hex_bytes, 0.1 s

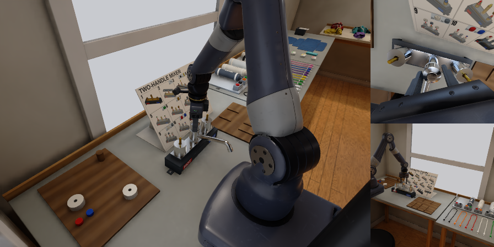R 58 510 658, 0 100 0, 7 0 100, 49. Base. Camera 655, 2 61 79, 100 -3 0

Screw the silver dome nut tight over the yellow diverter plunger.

8048028027FF7FD5658E7800800800
